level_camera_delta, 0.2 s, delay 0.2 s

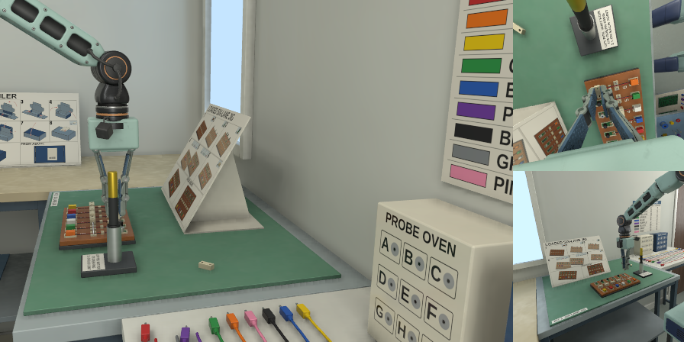R -284 283 991, 1 100 0, -94 1 -34, 11. Base. Camera 374, 1 20 98, 100 -3 0

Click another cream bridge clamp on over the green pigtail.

R442514532500502501489
